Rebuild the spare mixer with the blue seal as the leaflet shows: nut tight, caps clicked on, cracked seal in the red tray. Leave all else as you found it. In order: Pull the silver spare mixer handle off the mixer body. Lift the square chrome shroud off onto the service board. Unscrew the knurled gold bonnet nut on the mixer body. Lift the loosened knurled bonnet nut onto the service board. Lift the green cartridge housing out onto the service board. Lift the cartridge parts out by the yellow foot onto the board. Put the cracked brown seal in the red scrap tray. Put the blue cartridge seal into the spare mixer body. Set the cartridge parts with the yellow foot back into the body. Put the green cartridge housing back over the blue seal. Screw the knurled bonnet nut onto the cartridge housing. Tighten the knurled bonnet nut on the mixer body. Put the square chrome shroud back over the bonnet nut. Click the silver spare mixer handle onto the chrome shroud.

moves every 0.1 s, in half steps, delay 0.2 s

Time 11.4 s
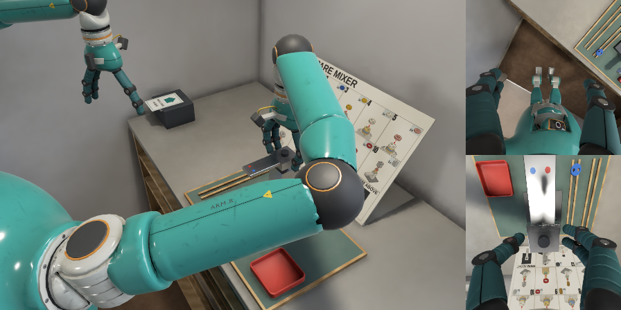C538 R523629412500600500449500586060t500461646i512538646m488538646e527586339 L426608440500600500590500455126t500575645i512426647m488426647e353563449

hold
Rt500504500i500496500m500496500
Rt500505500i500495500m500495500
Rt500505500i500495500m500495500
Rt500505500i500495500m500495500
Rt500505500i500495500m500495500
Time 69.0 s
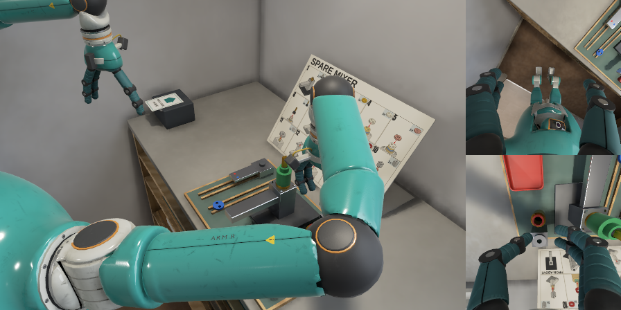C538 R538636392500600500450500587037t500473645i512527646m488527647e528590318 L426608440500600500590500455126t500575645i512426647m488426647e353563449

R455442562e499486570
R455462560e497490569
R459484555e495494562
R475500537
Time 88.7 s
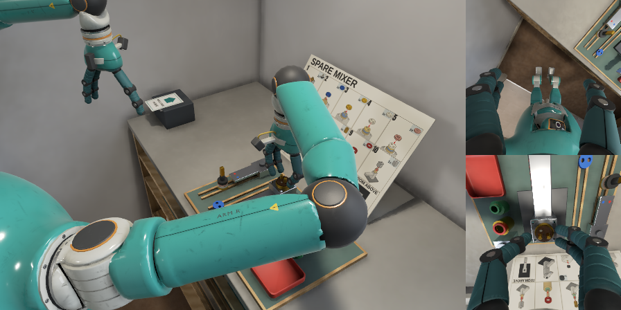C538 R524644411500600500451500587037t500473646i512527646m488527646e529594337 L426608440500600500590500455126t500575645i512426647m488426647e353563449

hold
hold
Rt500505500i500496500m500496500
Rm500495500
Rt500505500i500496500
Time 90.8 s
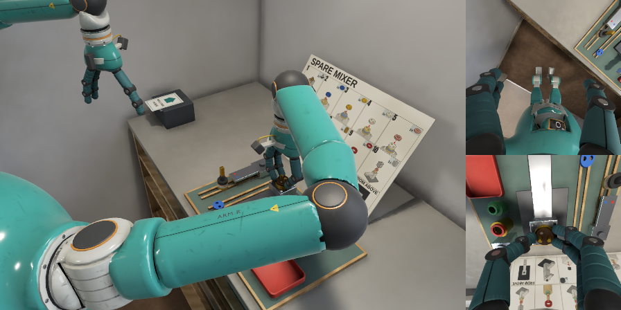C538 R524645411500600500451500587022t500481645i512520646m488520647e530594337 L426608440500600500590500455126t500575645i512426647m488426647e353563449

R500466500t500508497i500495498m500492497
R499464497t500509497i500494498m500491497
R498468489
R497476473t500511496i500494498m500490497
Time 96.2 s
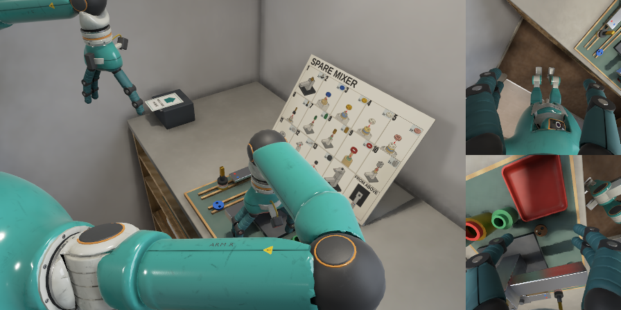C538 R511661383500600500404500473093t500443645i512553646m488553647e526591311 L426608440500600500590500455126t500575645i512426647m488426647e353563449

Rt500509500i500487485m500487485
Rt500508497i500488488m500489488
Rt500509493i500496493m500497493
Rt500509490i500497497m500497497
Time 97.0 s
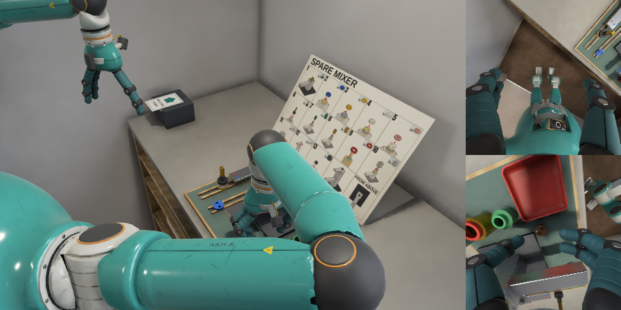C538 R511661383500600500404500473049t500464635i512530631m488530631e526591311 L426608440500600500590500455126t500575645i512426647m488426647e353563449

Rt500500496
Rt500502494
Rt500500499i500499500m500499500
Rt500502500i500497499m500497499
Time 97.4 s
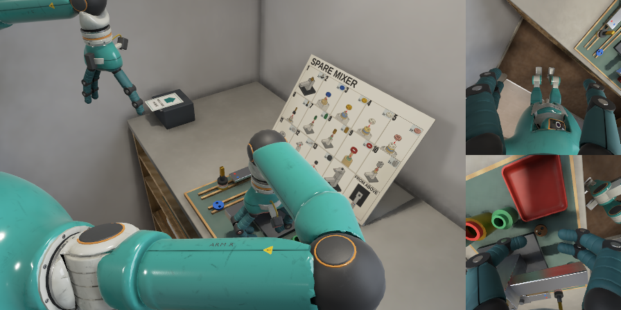C538 R511661383500600500404500473043t500468631i512528630m488528631e526591311 L426608440500600500590500455126t500575645i512426647m488426647e353563449

Rt500503499i500499500m500499500
Rt500506497i500498499m500498499
Rt500501499i500502501m500502501
Rt500499500
hold
Ri500501500m500501500
hold
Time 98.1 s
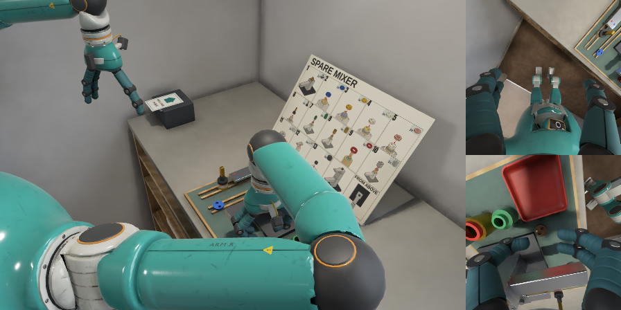C538 R511661383500600500404500473040t500471629i512528631m488528631e526591311 L426608440500600500590500455126t500575645i512426647m488426647e353563449

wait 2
R499502502
hold
R500500500
hold
R500500500
R502508505500506500500
R503514510500510500500
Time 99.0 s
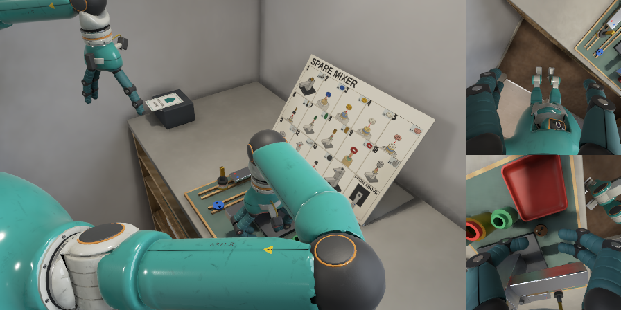C538 R511661384500600500404500473042t500470629i512529631m488529631e526591311 L426608440500600500590500455126t500575645i512426647m488426647e353563449

R503512510500510500500
R502506507
hold
hold
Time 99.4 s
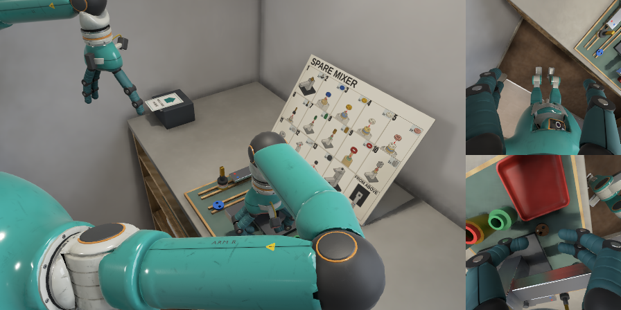C538 R512663385500600500402500479042t500470629i512529631m488529631e527592313 L426608440500600500590500455126t500575645i512426647m488426647e353563449

R500500500
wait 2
R501504498500494500500
R501512498500488500500
R500526500500490500500
R500538500
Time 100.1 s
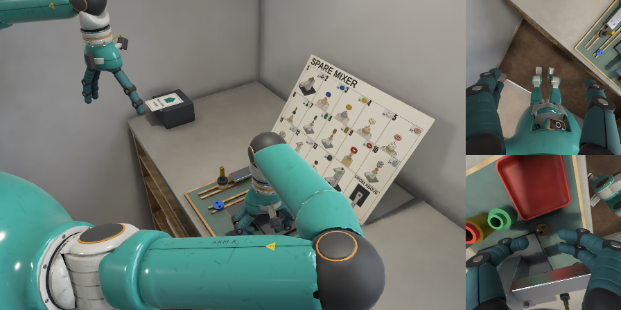C538 R512664385500600500403500477042t500470629i512529631m488529631e527592313 L426608440500600500590500455126t500575645i512426647m488426647e353563449

R500542500
R500538500
R500528500
R500520500
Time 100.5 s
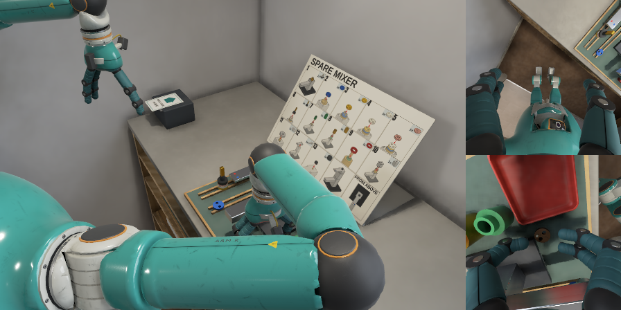C538 R512671385500600500404500473042t500470629i512529631m488529631e528594315 L426608440500600500590500455126t500575645i512426647m488426647e353563449

R500516500
R500514500
hold
R502504501
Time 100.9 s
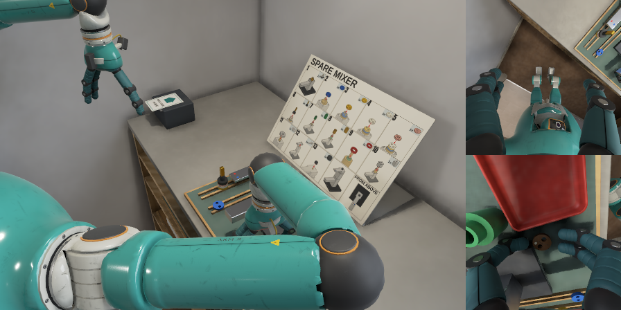C538 R512676385500600500404500473042t500470629i512529631m488529631e528595316 L426608440500600500590500455126t500575645i512426647m488426647e353563449

Rt500505500i500496500m500496500
Rt500506500
hold
Ri500495500m500496500
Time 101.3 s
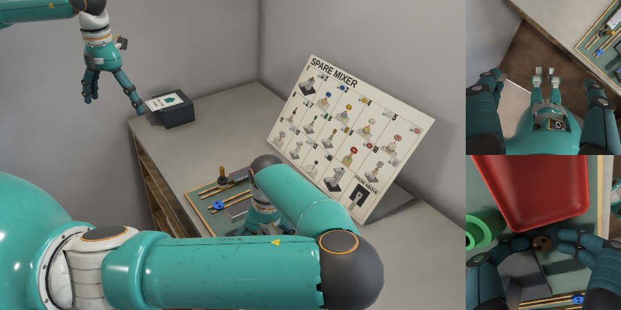C538 R512677385500600500404500473038t500472629i512528630m488528630e529596316 L426608440500600500590500455126t500575645i512426647m488426647e353563449

Rm500496500
Ri500496501m500496501
Rt500502501i500496501m500496501
Rt500503501i500496501m500496501
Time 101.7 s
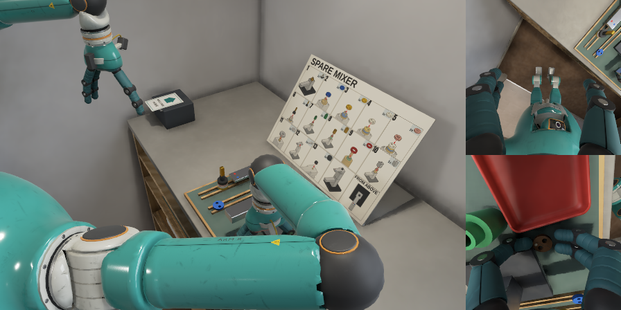C538 R512677385500600500404500473030t500476629i512523630m488524630e529596316 L426608440500600500590500455126t500575645i512426647m488426647e353563449

Rt500504500i500495500m500495500
Rt500504500i500495500m500495500
Rt500504500i500495500m500495500
Rt500499500i500495500m500501500
Ri500495500m500501500
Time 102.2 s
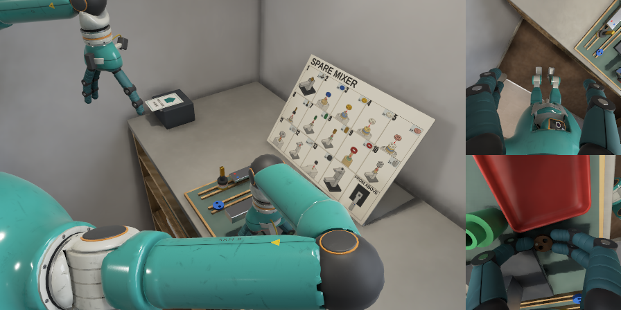C538 R512677385500600500404500473024t500478630i512518631m488519631e529596316 L426608440500600500590500455126t500575645i512426647m488426647e353563449

Ri500495500
Ri500495500
Ri500495500
Rt500503500i500500499m500499500
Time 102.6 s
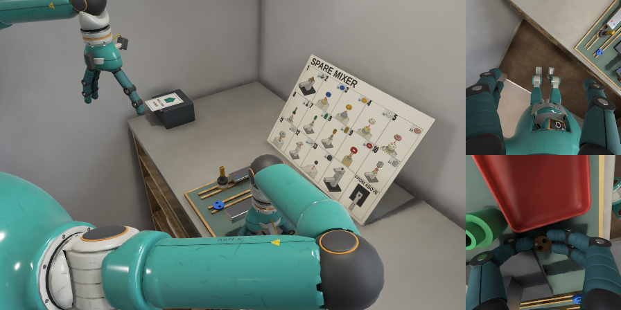C538 R512677385500600500404500473022t500477629i512512630m488519630e529596316 L426608440500600500590500455126t500575645i512426647m488426647e353563449

Rt500506499i500499499m500497499
hold
Ri500498499
Ri500497499m500497499
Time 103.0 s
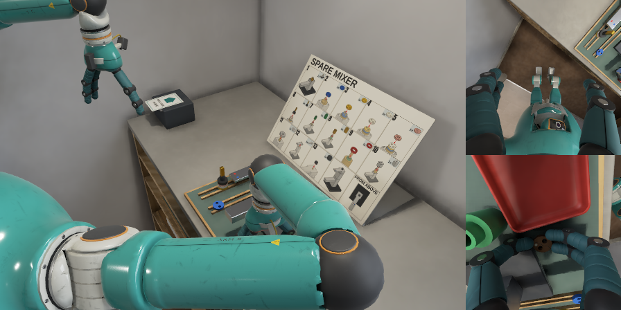C538 R512677385500600500404500473020t500478629i512511630m488519630e529596316 L426608440500600500590500455126t500575645i512426647m488426647e353563449

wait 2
R498494499
R498482499
R500462500
R500450500t500504498m500496499
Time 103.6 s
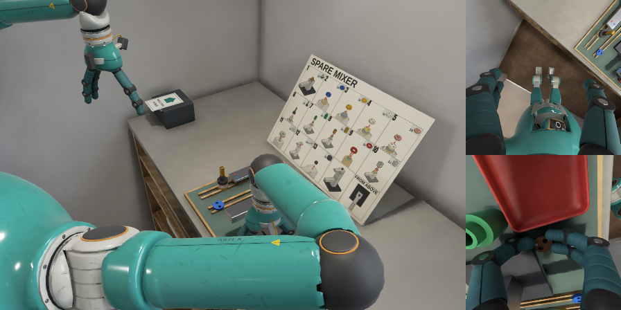C538 R512676385500600500404500473018t500479630i512510630m488519630e528596316 L426608440500600500590500455126t500575645i512426647m488426647e353563449

R500460500
R499476497500502500500
R502480488500512500500
R505478476500526500500
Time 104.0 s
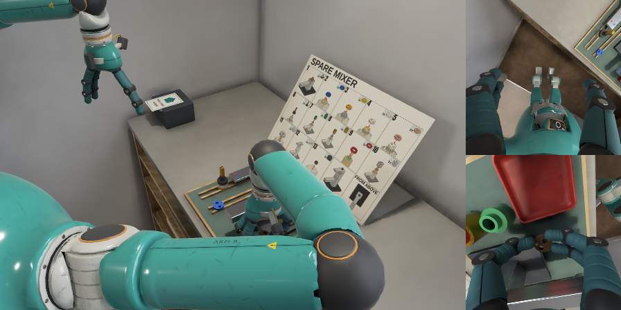C538 R512667385500600500404500473018t500480630i512510630m488519630e527593314 L426608440500600500590500455126t500575645i512426647m488426647e353563449

R508484469500534500500
R508492467500536500500
R508498467500536500500
R508502467500536500500e485492466
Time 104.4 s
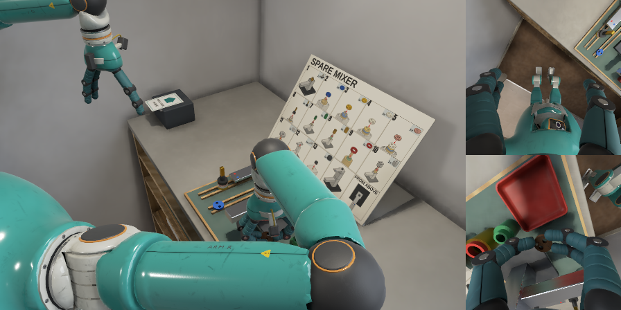C538 R513663380500600500400500493018t500480630i512510630m488519631e525590308 L426608440500600500590500455126t500575645i512426647m488426647e353563449

R508504462500536500500
R509504461500534500500
R508506462499520502500
R508506473500508500500
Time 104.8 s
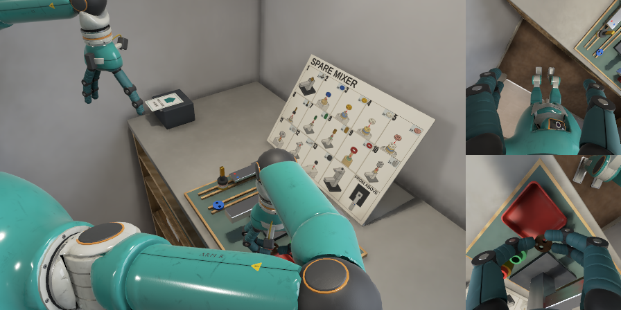C538 R515664372500600500402500520018t500480630i512510630m488519631e521588300 L426608440500600500590500455126t500575645i512426647m488426647e353563449

R504504484
R502502490
hold
hold
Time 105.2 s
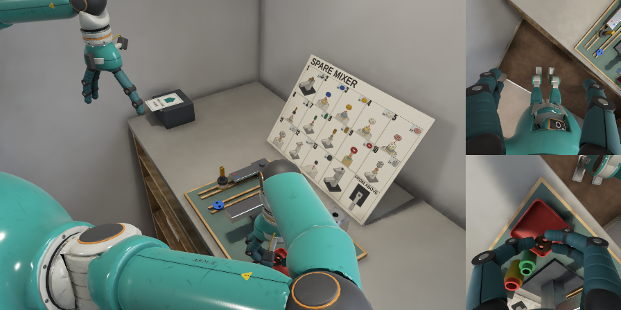C538 R516665367500600500404500526018t500480630i512510630m488519631e518586295 L426608440500600500590500455126t500575645i512426647m488426647e353563449

hold
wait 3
R507512503
R513526505t500505498i500499501
R511534504
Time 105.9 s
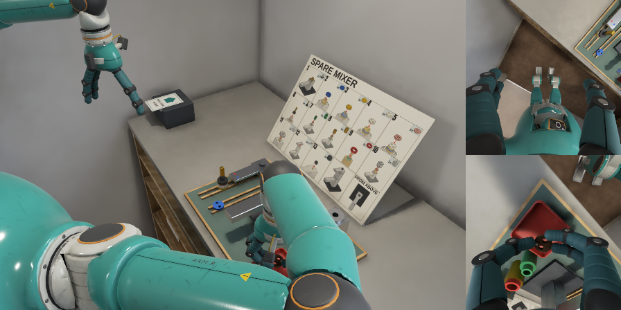C538 R516665367500600500403500526018t500480630i512510630m488519631e518585294 L426608440500600500590500455126t500575645i512426647m488426647e353563449

R506534502t500504498
R504526501500500500500t500503498
R502516501i500500499m500497499
R500508500t500501500i500500499m500499500
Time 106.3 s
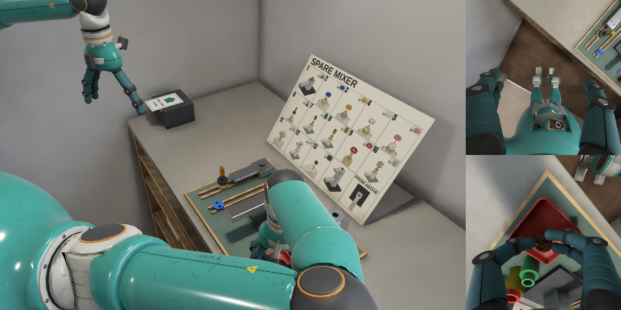C538 R519671367500600500403500526017t500480630i512510631m488519631e519586297 L426608440500600500590500455126t500575645i512426647m488426647e353563449

Rt500499500i500501500m500501500
Rt500498500i500502500m500502500
Rt500496500i500504501m500504500
Rt500495500i500506501m500505500
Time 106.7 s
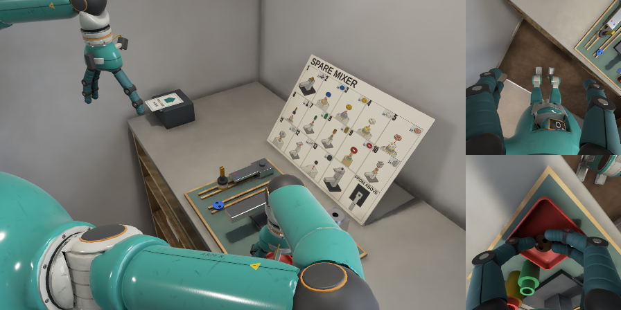C538 R519674367500600500403500526018t500480630i512510631m488519631e520587298 L426608440500600500590500455126t500575645i512426647m488426647e353563449

Rt500494500i500514500m500507500
Rt500497500m500503500
hold
hold
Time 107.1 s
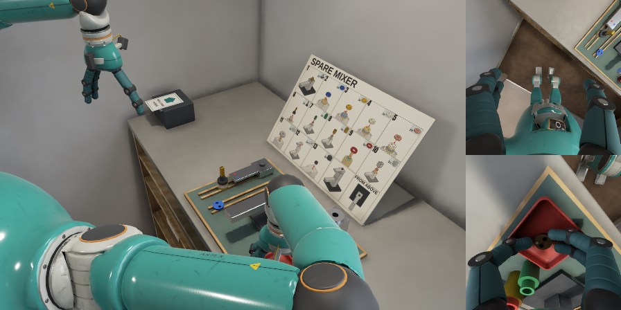C538 R519674367500600500403500526029t500475630i512517632m488524631e520587298 L426608440500600500590500455126t500575645i512426647m488426647e353563449

hold
hold
hold
Rt500500499
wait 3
R500478500
R500456500t500499501
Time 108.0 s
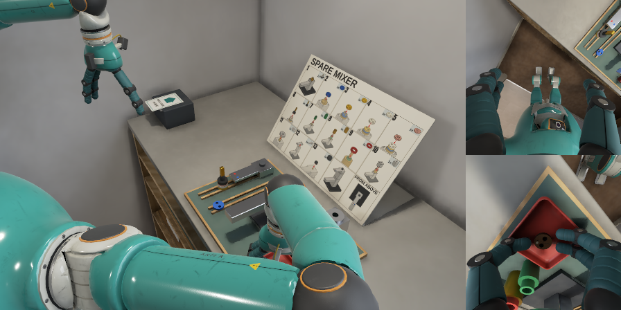C538 R519673367500600500403500526035t500474629i512526631m488526631e520587298 L426608440500600500590500455126t500575645i512426647m488426647e353563449

R500452500
R500462500
R500476500
R500488500
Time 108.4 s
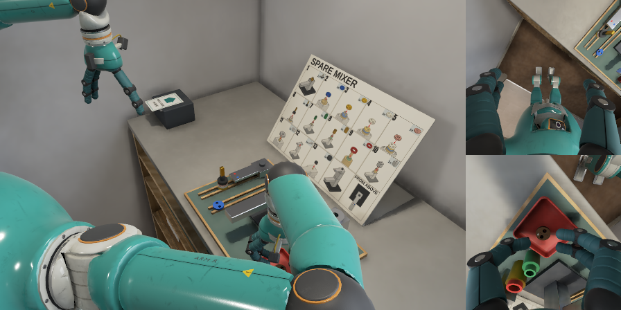C538 R519665367500600500403500526036t500473629i512526631m488526631e518585296 L426608440500600500590500455126t500575645i512426647m488426647e353563449

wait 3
R500500500
hold
hold
Rt500499502i500502502m500502502
Rt500490510i500512510m500512510
Rt500473517i500529516m500529516
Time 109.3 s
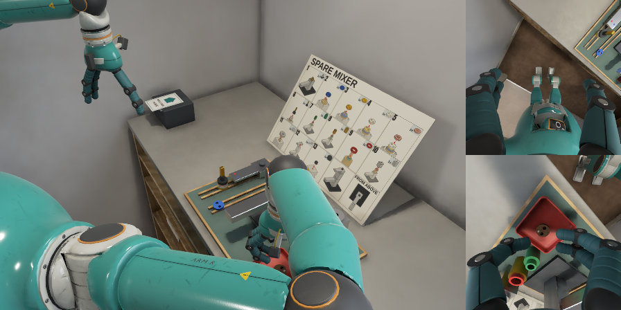C538 R519663367500600500403500526036t500473630i512526631m488526631e518585295 L426608440500600500590500455126t500575645i512426647m488426647e353563449

Rt500463514i500536513m500536513
Rt500466506i500531506m500531506
Rt500478500
Rt500488498i500511499m500511499
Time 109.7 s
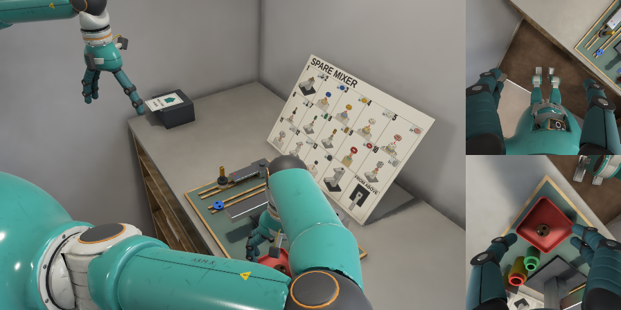C538 R519663367500600500403500526099t500442647i512558647m488558647e518585295 L426608440500600500590500455126t500575645i512426647m488426647e353563449

Ri500506499m500506499
hold
R500490500t500511500i500491500m500490500
R500470500500502500500t500513500i500488500m500488500
R497444501500506500500t500512500i500489500m500489500
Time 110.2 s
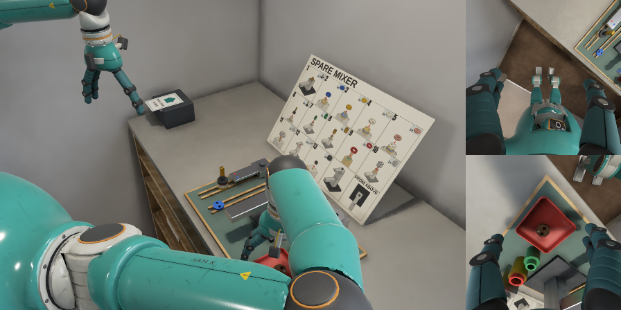C538 R519663367500600500403500526126t500425645i512573646m488573646e518585295 L426608440500600500590500455126t500575645i512426647m488426647e353563449

R496420505500510500500t500508499i500489499m500489499
R495406509500514500500t500506500i500489500m500489500e503506499
R491398512499516502500t500505500i500488500m500488500
R487396517499518502500t500506500i500488500m500488500
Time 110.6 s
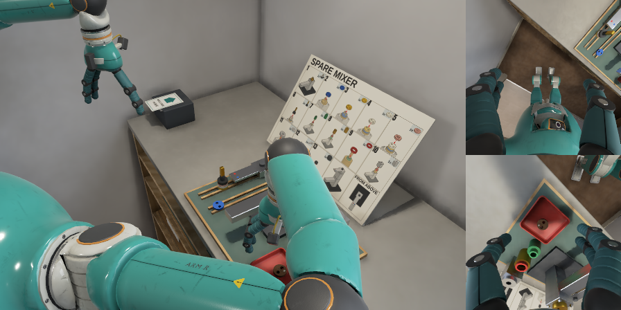C538 R518651368500600500405500530103t500440646i512559647m488559647e517584293 L426608440500600500590500455126t500575645i512426647m488426647e353563449

R483398521500520500500t500507500i500488500m500488500
R478400530500522500500t500508500i500488500m500488500
R472404539497524501500t500508500i500488500m500488500
R474422539497520501500t500509500i500488500m500488500
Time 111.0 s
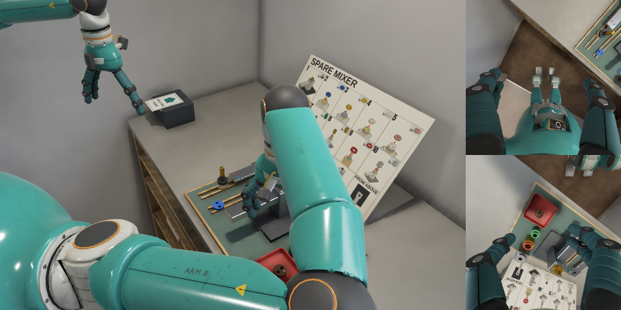C538 R516629371500600501410500543081t500447646i512545647m488545647e519585298 L426608440500600500590500455126t500575645i512426647m488426647e353563449

R479450533500514500500t500509500i500488500m500488500
R482470525500510500500t500509500i500495500m500495500
R482476523500508500500t500511500i500495500m500495500e505490538
R484476524500508500500t500512500e499480530
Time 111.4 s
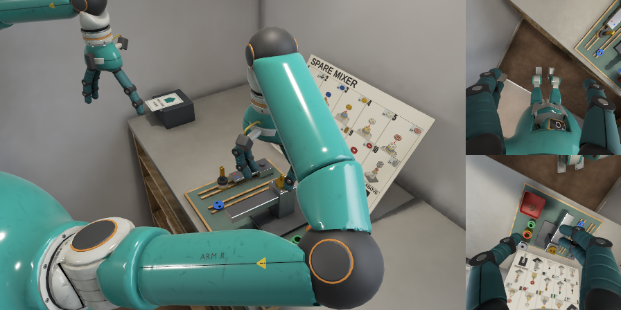C538 R510612379500600500417500555057t500457646i512531647m488531647e526587313 L426608440500600500590500455126t500575645i512426647m488426647e353563449

R483476528500510500500t500501500i500498500m500498500e496472528
R469478548500516500500t500502500i500499500e495470552
R451482571500520500500t500502500i500499500m500499500e493468579
R443506581500522500500t500507499i500496499m500496499
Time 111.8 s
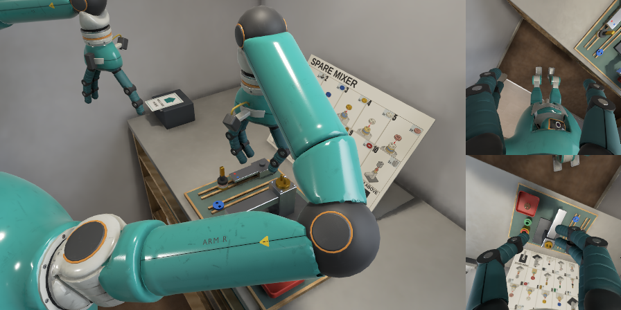C538 R507606384500600500421500561041t500468646i512527647m488526647e526583321 L426608440500600500590500455126t500575645i512426647m488426647e353563449

R444532579500524500500t500505500i500499500m500499500
R451558571500524500500t500503499i500498499m500498499
R460576560502520501500t500501500i500502500m500502500
R466588549502518501500
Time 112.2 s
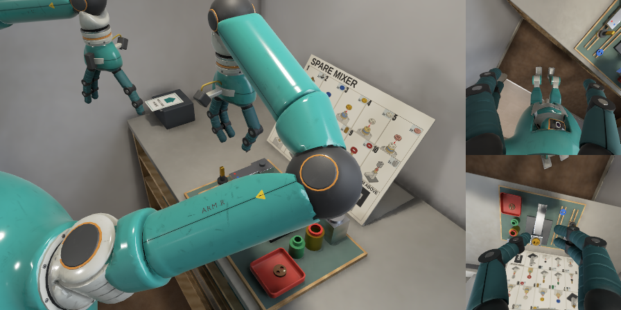C538 R495608401501600499432501573035t500472645i512524646m488524646e524578338 L426608440500600500590500455126t500575645i512426647m488426647e353563449

R472594540502518501500
R477600532502516501500e503524525
R482602525502514501500e505528521
R488604519502510501500e507538520
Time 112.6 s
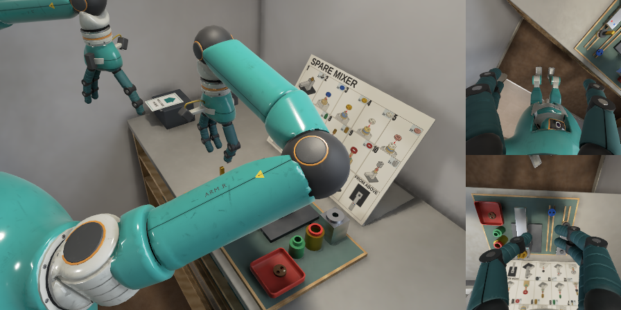C538 R488626412501600500444501583036t500473645i512526646m488526646e524582349 L426608440500600500590500455126t500575645i512426647m488426647e353563449

R492604514
R495594509500502500500
R496580505
R497560503
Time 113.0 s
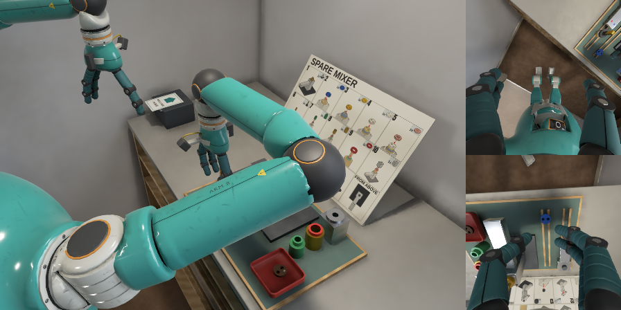C538 R485649416500600500450500586036t500473645i512526646m488526646e525590354 L426608440500600500590500455126t500575645i512426647m488426647e353563449

R500540500
R500522500
R500510500
R500504500
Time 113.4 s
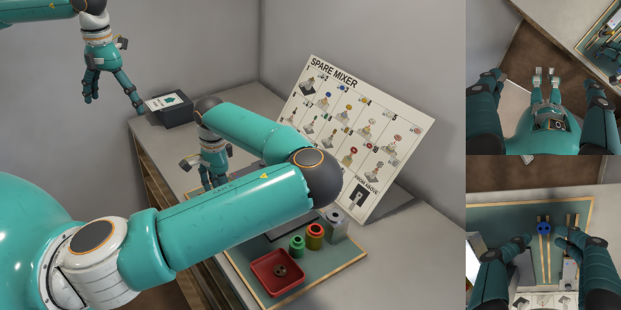C538 R484663417500600500450500587036t500473645i512526646m488526646e526596356 L426608440500600500590500455126t500575645i512426647m488426647e353563449

hold
hold
R500500500
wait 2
R500522500
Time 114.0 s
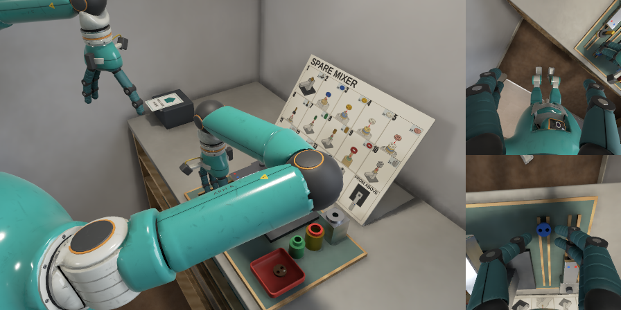C538 R484664417500600500450500587036t500473645i512526646m488526646e526596356 L426608440500600500590500455126t500575645i512426647m488426647e353563449

R501542498
R503538499e501512503
R502522501e499502504
R500508500
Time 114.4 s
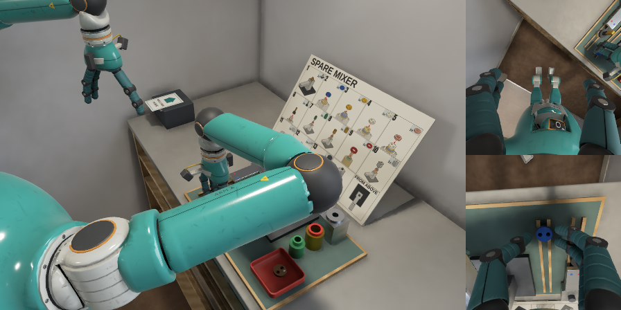C538 R484670417500600500450500587036t500473645i512526646m488526646e526598357 L426608440500600500590500455126t500575645i512426647m488426647e353563449

R498502499
hold
Rt500504500i500497500m500497500
Rt500505500i500496500m500496500
hold
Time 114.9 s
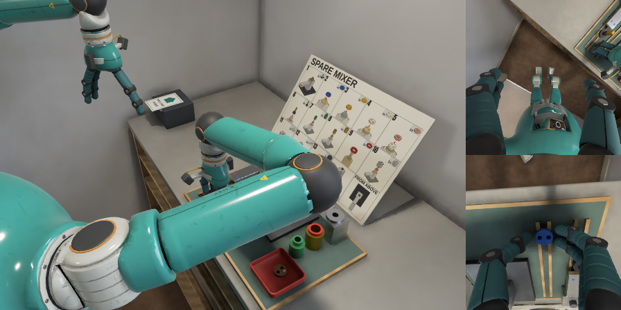C538 R484672417500600500450500587036t500473645i512526646m488526646e526599357 L426608440500600500590500455126t500575645i512426647m488426647e353563449

Rt500505500i500496500m500496500
Rt500505500i500496500m500496500
Ri500496500m500496500
Rt500499500i500496500m500501500
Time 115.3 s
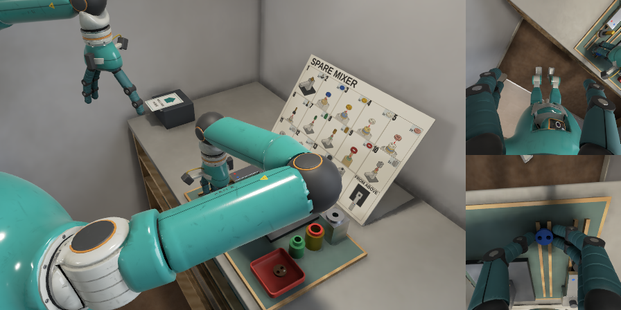C538 R484672417500600500450500587027t500478645i512522646m488522646e526599357 L426608440500600500590500455126t500575645i512426647m488426647e353563449

Rt500499500i500496500
Rt500504499i500499500m500498500
Rt500510497i500497499m500494499
hold
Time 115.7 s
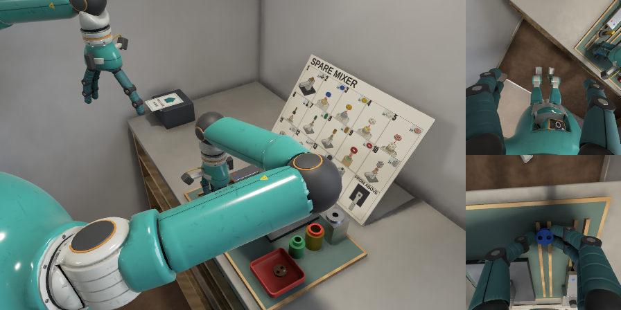C538 R484672417500600500450500587024t500479646i512519646m488522646e526599357 L426608440500600500590500455126t500575645i512426647m488426647e353563449

Rt500509497i500495498m500493498
Ri500494498m500492498
Ri500493497
Ri500493498
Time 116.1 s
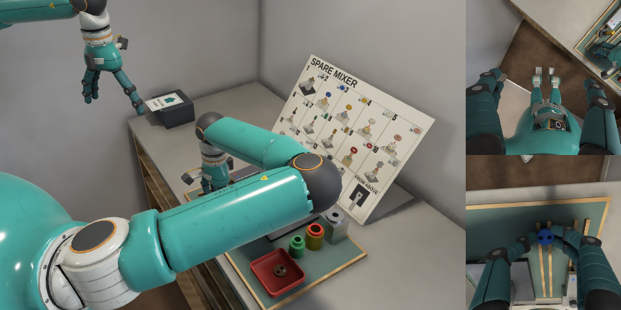C538 R484672417500600500450500587021t500482645i512519646m488521647e526599357 L426608440500600500590500455126t500575645i512426647m488426647e353563449

Rt500509497
R500490500
R503474499
R516450498
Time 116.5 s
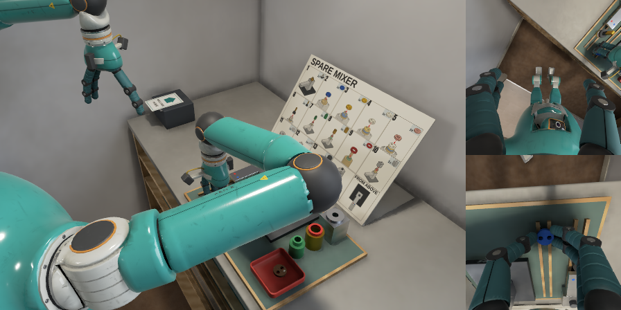C538 R484672417500600500450500587020t500482645i512518646m488520647e526599357 L426608440500600500590500455126t500575645i512426647m488426647e353563449

R534430496
R554422493
R567422492
R577426489
